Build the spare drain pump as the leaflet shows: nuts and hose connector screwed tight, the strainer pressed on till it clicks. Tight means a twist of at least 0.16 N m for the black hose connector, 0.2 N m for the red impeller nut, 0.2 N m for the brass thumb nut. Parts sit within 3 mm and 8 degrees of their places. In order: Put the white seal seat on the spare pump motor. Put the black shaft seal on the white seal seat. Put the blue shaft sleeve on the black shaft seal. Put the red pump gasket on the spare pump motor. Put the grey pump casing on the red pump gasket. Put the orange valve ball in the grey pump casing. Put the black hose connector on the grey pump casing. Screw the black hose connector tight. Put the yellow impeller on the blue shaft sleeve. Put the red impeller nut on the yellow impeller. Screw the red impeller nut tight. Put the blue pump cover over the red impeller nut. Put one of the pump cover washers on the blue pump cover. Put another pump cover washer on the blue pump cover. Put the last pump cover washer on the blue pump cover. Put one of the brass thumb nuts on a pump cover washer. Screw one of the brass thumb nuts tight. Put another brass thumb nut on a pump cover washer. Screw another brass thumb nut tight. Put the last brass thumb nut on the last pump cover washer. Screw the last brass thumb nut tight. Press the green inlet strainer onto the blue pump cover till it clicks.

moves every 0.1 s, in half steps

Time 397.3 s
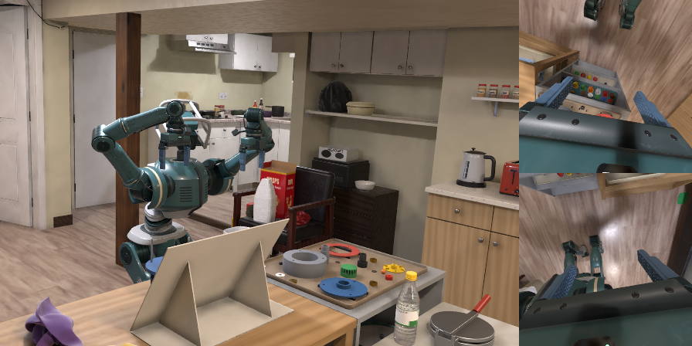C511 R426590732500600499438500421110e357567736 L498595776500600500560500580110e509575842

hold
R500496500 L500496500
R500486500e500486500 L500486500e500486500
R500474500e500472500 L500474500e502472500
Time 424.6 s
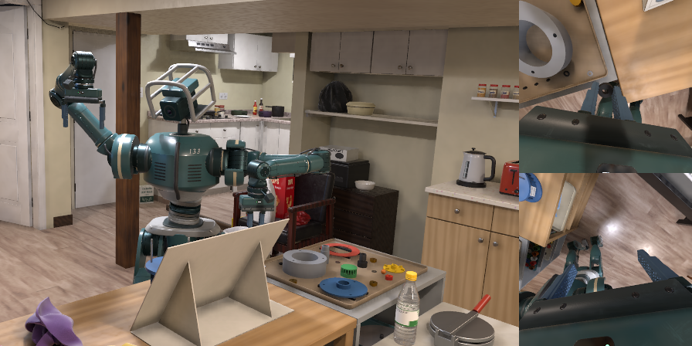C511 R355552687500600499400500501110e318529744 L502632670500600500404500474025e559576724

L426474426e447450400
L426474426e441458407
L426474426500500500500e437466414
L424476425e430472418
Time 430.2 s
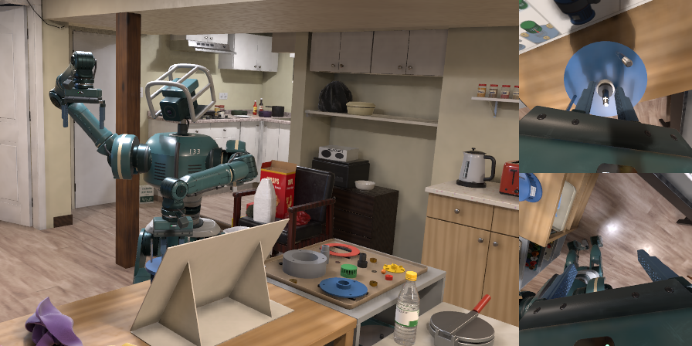C511 R355552687500600499400500501110e318529744 L444639613500600501404500474036e491576671

L500496500
L500476500
L500450500
L504422501
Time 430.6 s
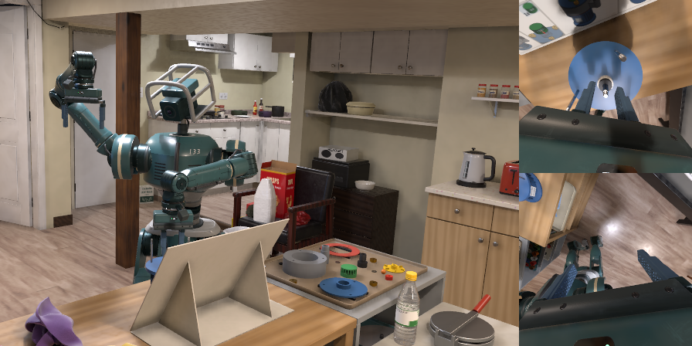C511 R355552687500600499400500501110e318529744 L444632613500600500403500474036e491574672

L512406501
L538414505e526450513
L562432507
L574458510
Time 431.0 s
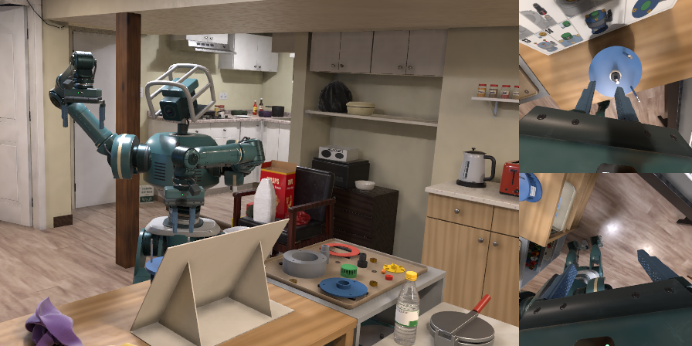C511 R355552687500600499400500501110e318529744 L453615614500600500404500474036e496564674

L570478509
L554492507
L533498506
L516500504
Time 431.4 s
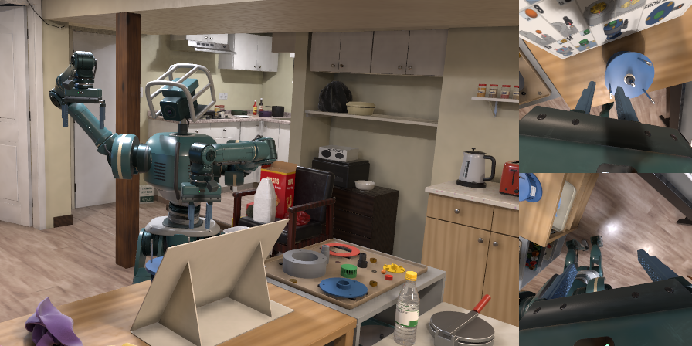C511 R355552687500600499400500501110e318529744 L463613616500600500404500474036e506563677

hold
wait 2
B500502501
B498507504
B496515509
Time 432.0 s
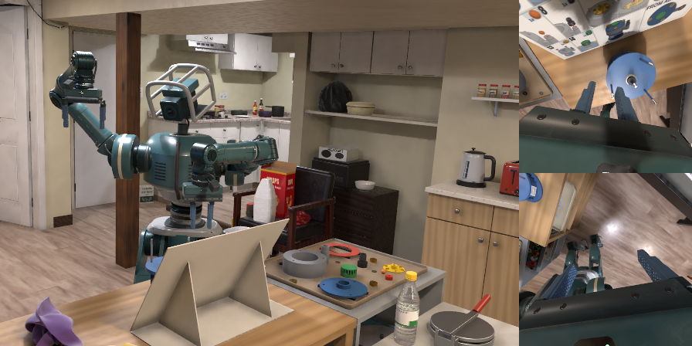C511 R356552687500600499400500501110e319529744 L465613616500600501404500473036e508562678

B494522513
B492528516
B491531518
B491532518
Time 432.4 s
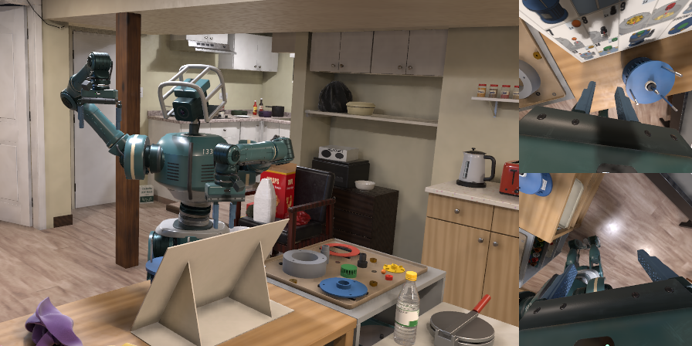C511 R371552687500600499400500496110e331529742 L483613621500600501405500469036e523563685

B491531518
B492528516
L500500500 B493523514
B495517510
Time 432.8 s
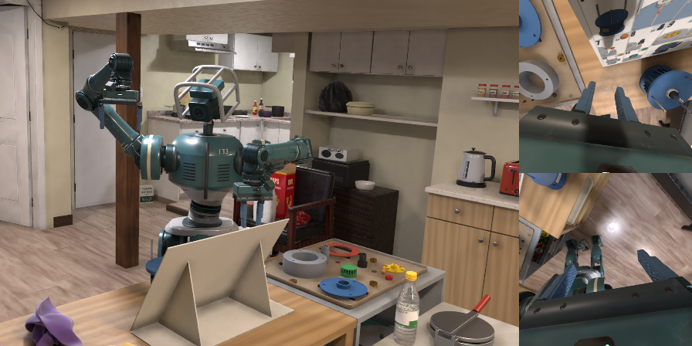C511 R388552688500600499400500491110e344529741 L502613628500600500407500464036e539563693

B498509505
B499504502
B499506504
B498514508
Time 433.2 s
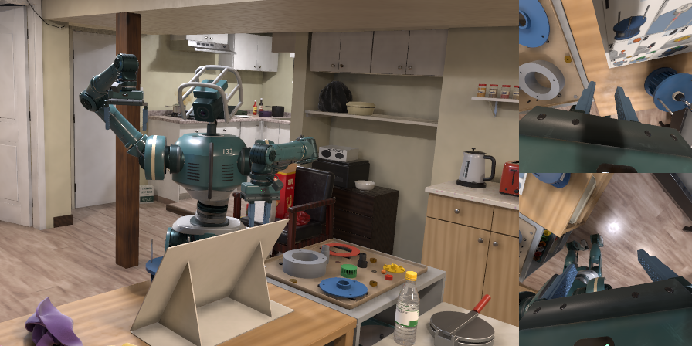C511 R391552688500600499401500490110e348529741 L506613630500600501407500463036e543563695

B497522512
B495528515
B495532518
B495533518
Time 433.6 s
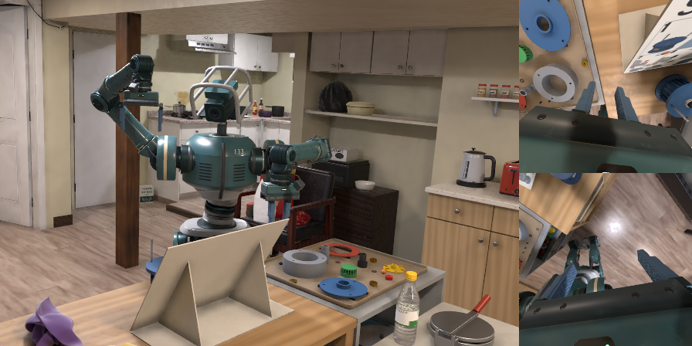C511 R406552688500600499401500486110e360529739 L524613635500600501409500459036e557563702

B495532518
B495529516
B496524514
B497517510
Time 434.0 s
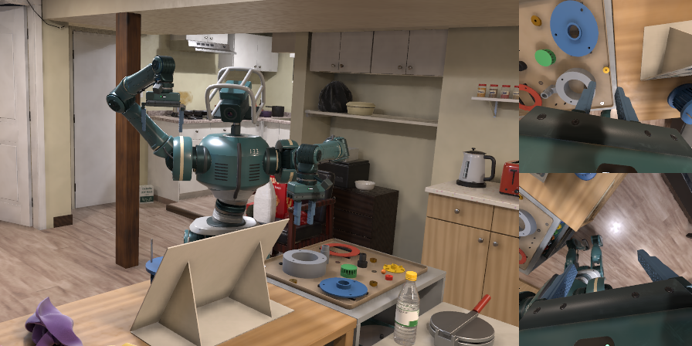C511 R423552690500600499402500481110e374529738 L543613642499600500411500455036e572563710

B498510506
hold
hold
hold
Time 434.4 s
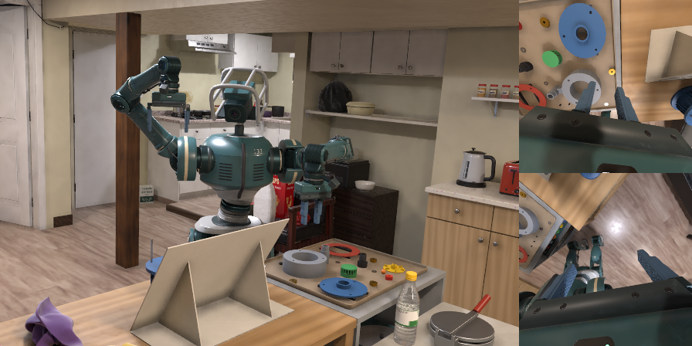C511 R426552690500600499402500480110e377529738 L546613644500600500411500454036e576563712

hold
hold
hold
hold
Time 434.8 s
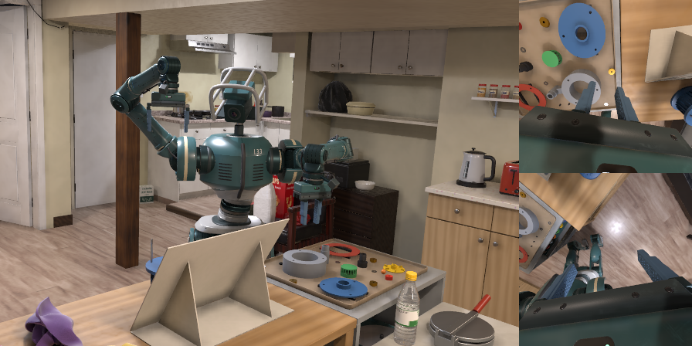C511 R426552690500600499402500480110e376529738 L546613644500600501411500454036e575563712

L511486505
L526476511
L555486520500496500500
L577506530500492500500
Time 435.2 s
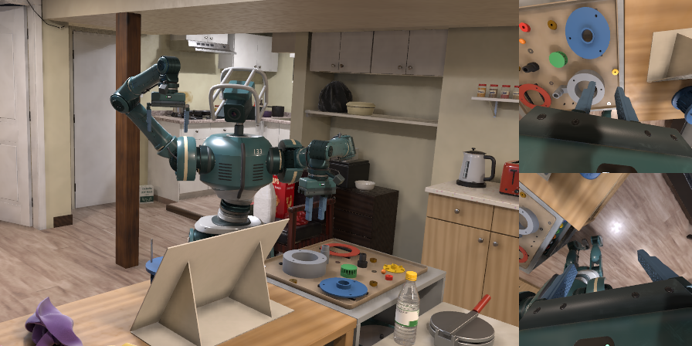C511 R425552690500600499402500480110e376529738 L552610646500600500412500453036e580561715

L592526535500490500500
L596536536500490500495
L596540536500490500500
L596540536500490500500
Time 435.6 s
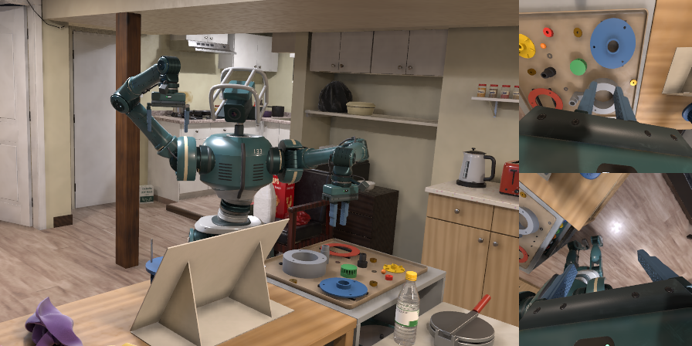C511 R426552690500600499402500480110e376529738 L572617654500600500416500446031e594565725

L596542536500490500500
L596542536500492500500
L596542536500492500500
L597540534500490498500e531514543
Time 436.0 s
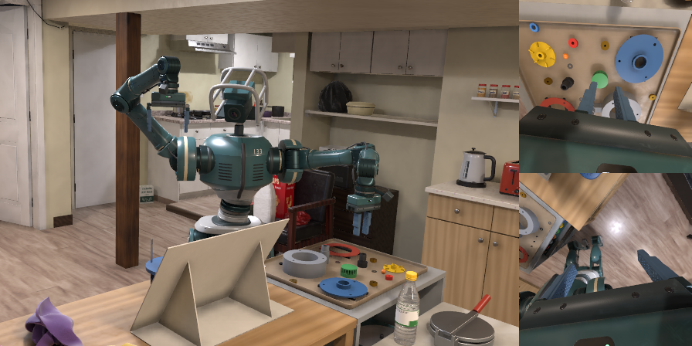C511 R426552690500600499402500480110e376529738 L593626662499600500419500441031e604570736

L596540536500490498500
L596540536500490500500
L598542537500492500500
L597542534500492500500
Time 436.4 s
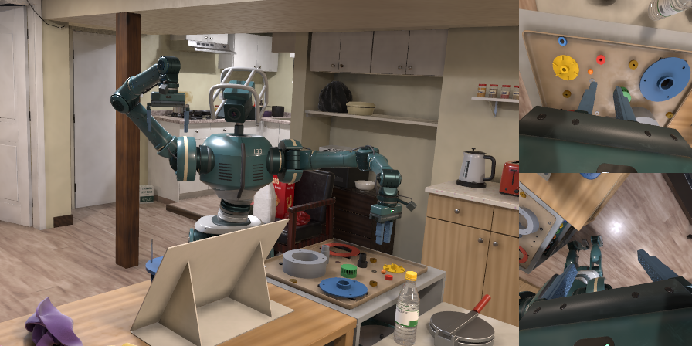C511 R426552690500600499402500480110e376529738 L614635670500600500424500435031e609575744

L595542534500490500500
L592544535500490500500
L589548533499490498500
L578550528499492498500
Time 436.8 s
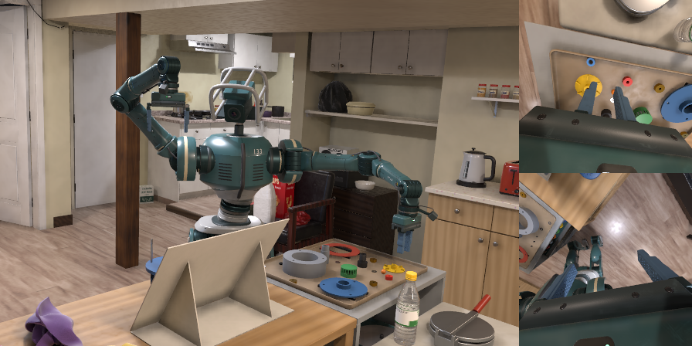C511 R426552690500600499402500480110e376529738 L634644677500600500428500430031e611580748

L555550520
L532548512500498500500
L513542505
L504536501
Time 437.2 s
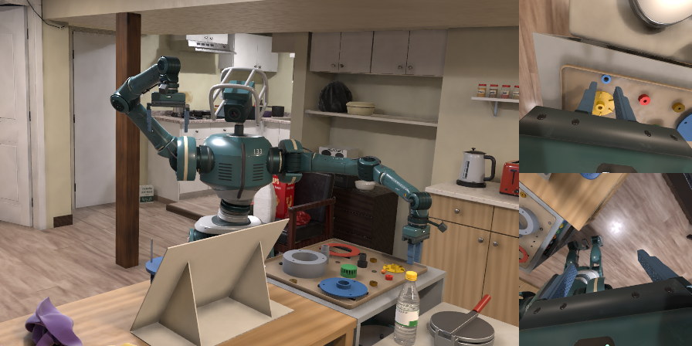C511 R426552690500600499402500480110e376529738 L642655680500600500430500429031e611585747

L500526500
L500518500
L500510500
hold
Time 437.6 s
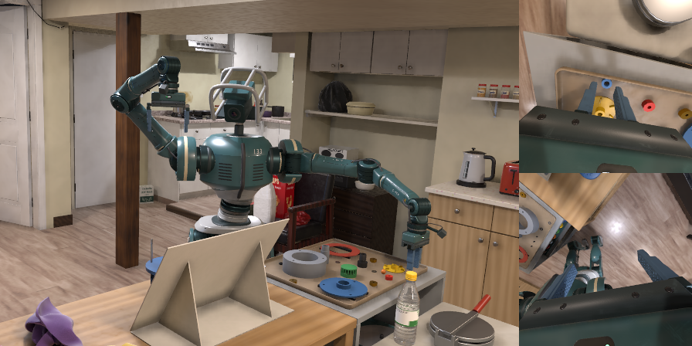C511 R426552690500600499402500480110e376529738 L642659681500600500430500429031e611586746

hold
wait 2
L498502500
L497504497
L497508497
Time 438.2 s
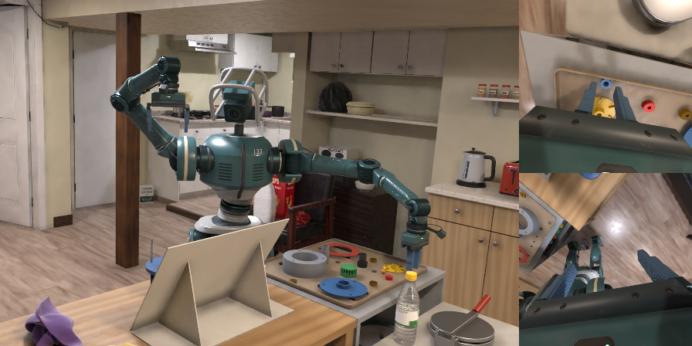C511 R426552690500600499402500480110e376529738 L642660680500600500430500429031e611586746

L498510500
L500510500
L500510500
L500510500
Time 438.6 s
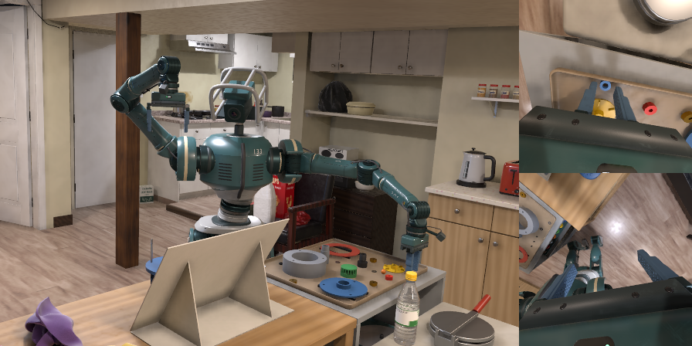C511 R426552690500600499402500480110e376529738 L642662680500600500430500429031e610587746

L500510500
L500510500
L500510500
L502510500
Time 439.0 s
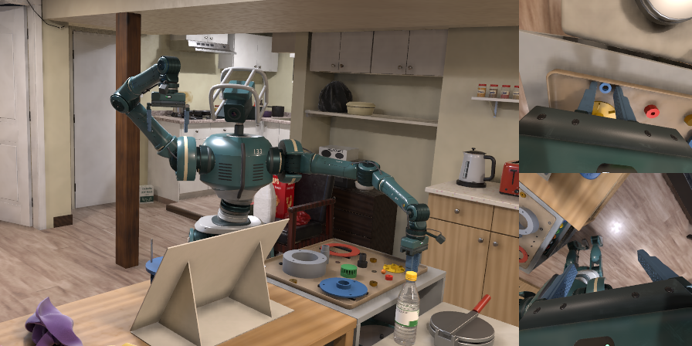C511 R426552690500600499402500480110e376529738 L642664680500600500430500429031e610588745

L500510500
L500510500
L500500500
hold
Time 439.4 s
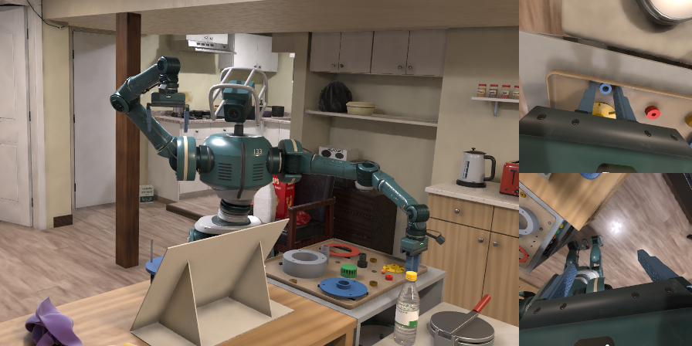C511 R425552690500600499402500480110e376529738 L642664680500600500430500429031e610589745

hold
hold
hold
hold
L500500500500500500483
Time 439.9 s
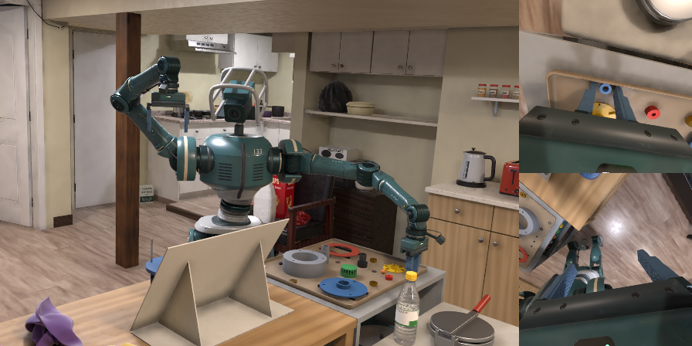C511 R426552690500600499402500480110e376529738 L642664680500600500430500429030e610589745

hold
hold
hold
hold
L500500500500500500493
L500500500500500500504
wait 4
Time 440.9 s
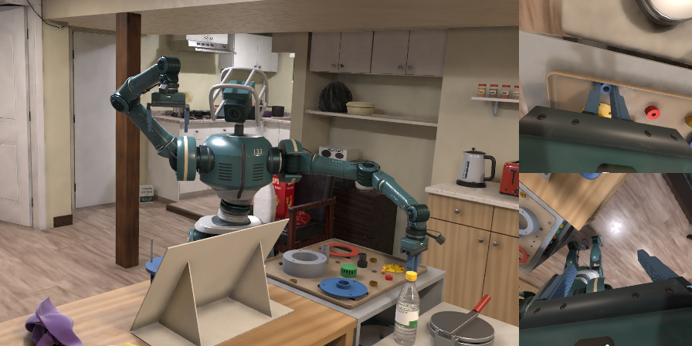C511 R426552690500600499402500480110e376529738 L642664680500600500430500429019e610589745

L500476500
L498450500
L483434502
L466434504
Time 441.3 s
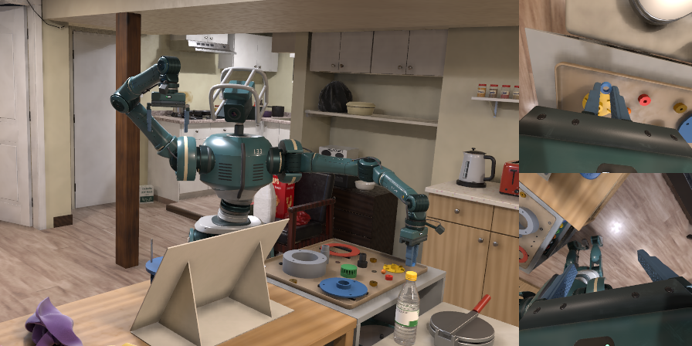C511 R426552690500600499402500480110e376529738 L639654680500600500430500429019e611585748

L449450506
L438470507
L447488507
L464496503
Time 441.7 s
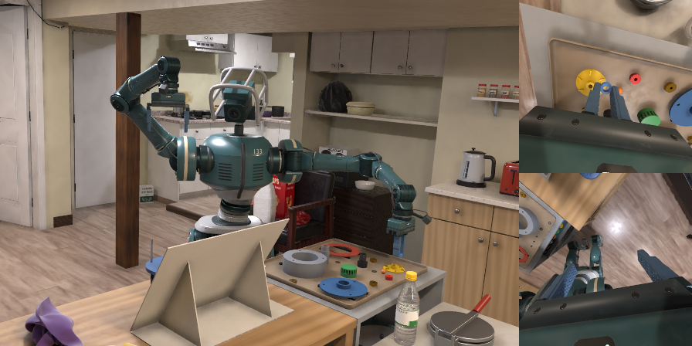C511 R425552690500600499402500480110e376529738 L628648682500600500430500429019e613581754

L481500501
hold
hold
hold
B500498498
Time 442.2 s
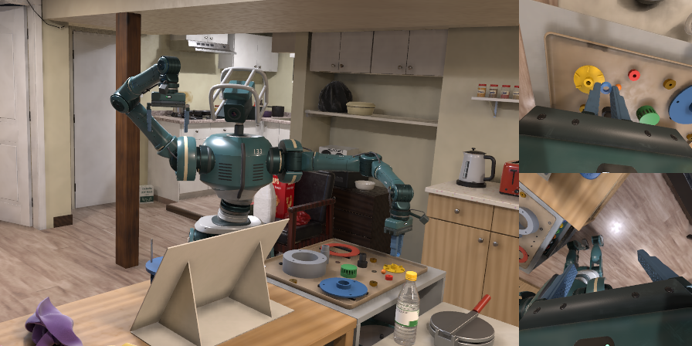C511 R426552690500600499402500480110e376529738 L627648682500600500430500428019e614581755

B501493494
B503485488
B504477482
B504471478
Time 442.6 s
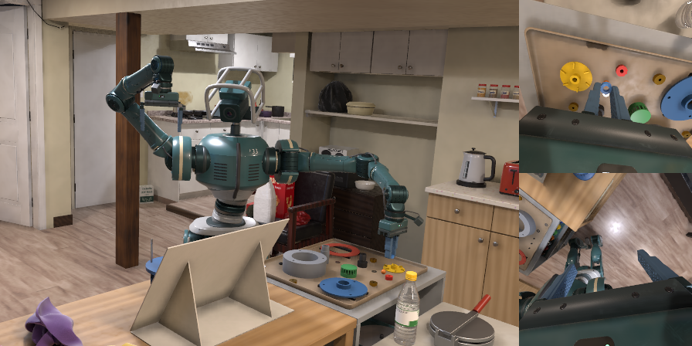C511 R418552690500600499401500483110e370529739 L618648675500600500428500431019e607581748

B504469475
B504469475
B504471477
B504475481
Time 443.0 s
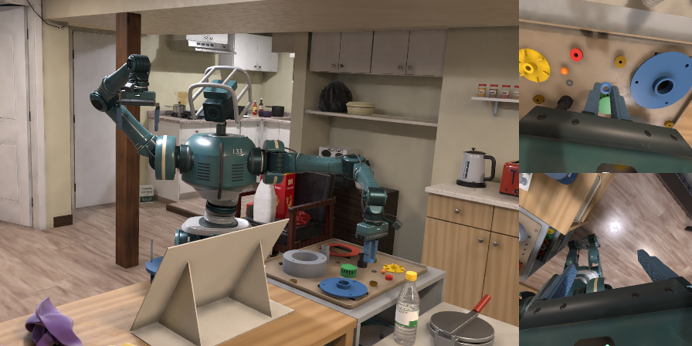C511 R398552690500600499400500490110e355529743 L598648661500600500423500436019e592581735

B503482485
B502490491
B501496496
B502494495
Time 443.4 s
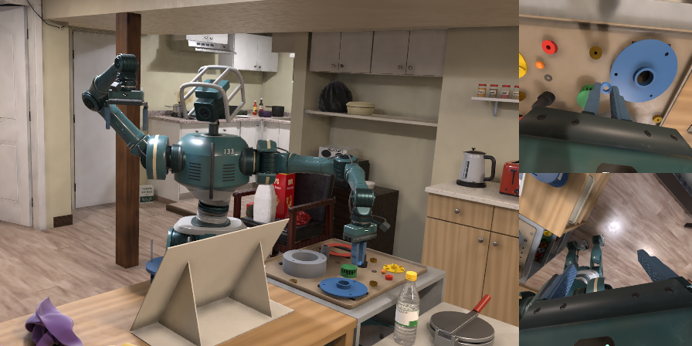C511 R390552691500600499400500493110e348529745 L589648655500600500421500439019e586581729

B504486489
B507477482
B508471477
B509468474
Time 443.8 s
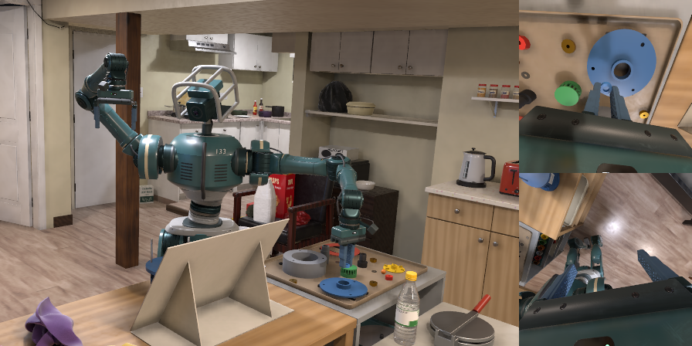C511 R379552691500600499400500498110e339529747 L575648646500600500418500443019e575581720

B509468474
B509471477
B507476481
B505483486
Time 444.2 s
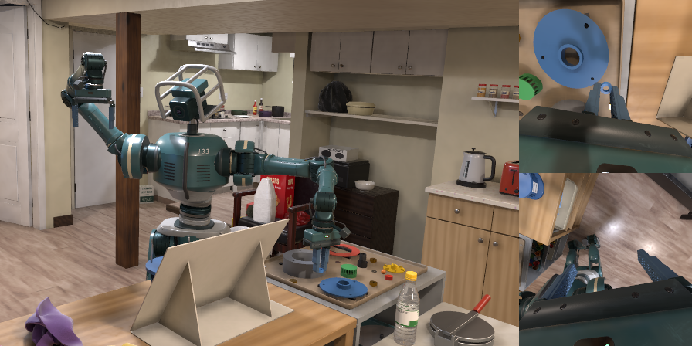C511 R360552692500600499400500505110e325529751 L553648634500600500414500448019e559581708

B502492493
hold
hold
hold
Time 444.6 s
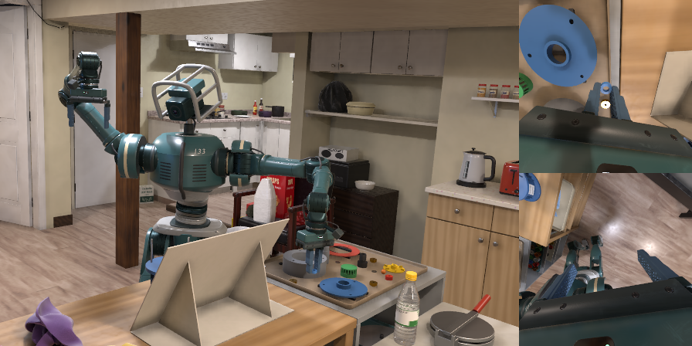C511 R358552693500600499400500506110e323529752 L550648632500600500414500449019e557581706

hold
hold
hold
L500496500
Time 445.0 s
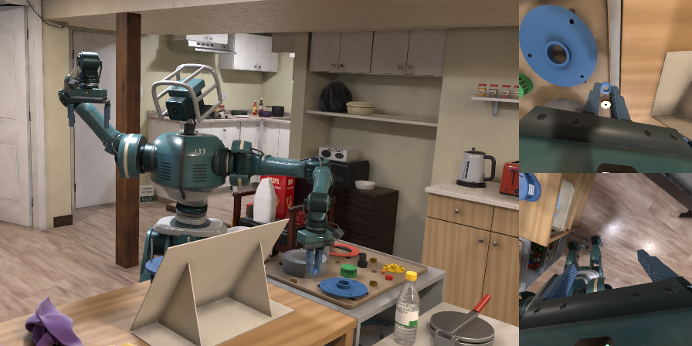C511 R358552693500600499400500506110e323529752 L550648632500600500414500449019e557581706

L498476500
L496448501
L487422503
L475406502
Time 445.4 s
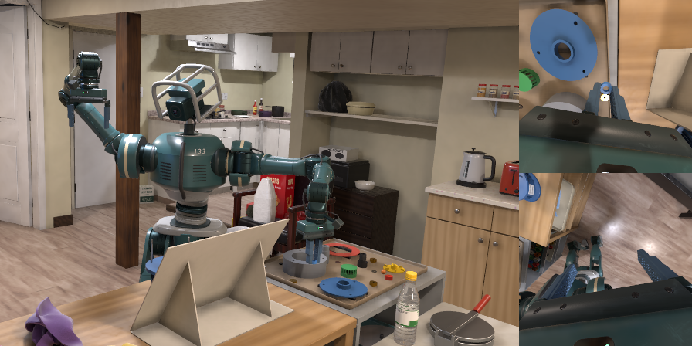C511 R358552693500600499400500506110e323529752 L549638632500600500414500449019e557579707

L454404503
L433414504
L414436505
L402456506e481474479
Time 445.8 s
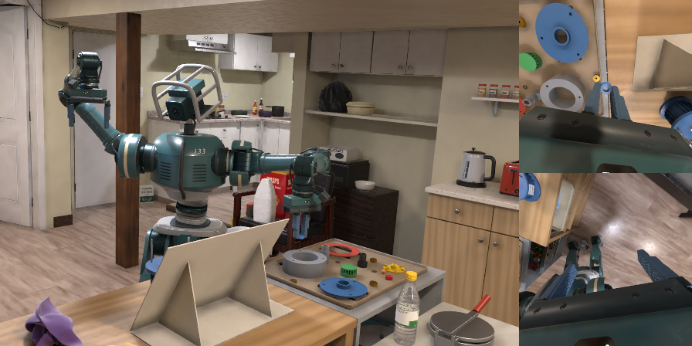C511 R358552693500600499400500506110e323529752 L535620633500600500414500449019e555573705

L393472508e477474476
L391486508
L389494505
L386494500
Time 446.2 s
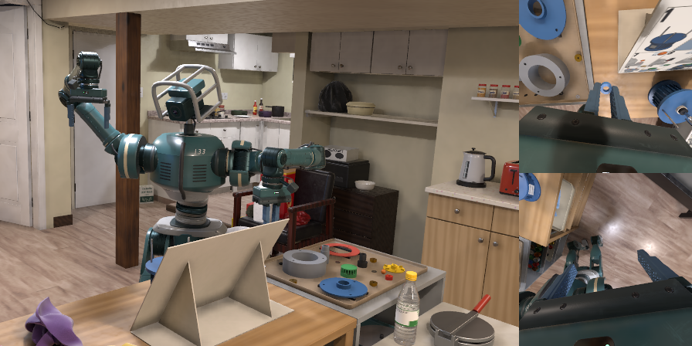C511 R358552693500600499400500506110e323529752 L512616634500600500414500449019e549569699

L386494494
L388494486
L392494479
L391494473
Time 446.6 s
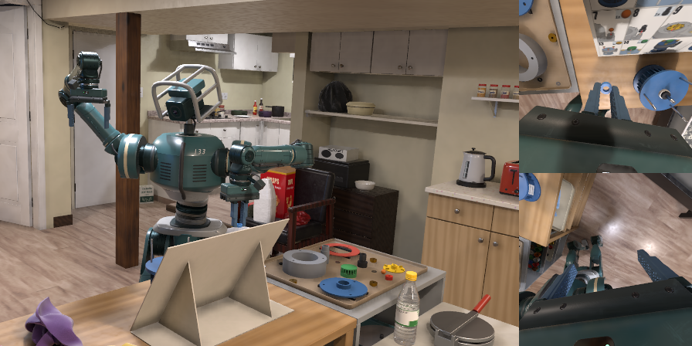C511 R358552693500600499400500506110e323529752 L488614631500600500414500449019e537566688

L393494467e416484450
L394494461e405486451
L397494458e400492456
L397496458
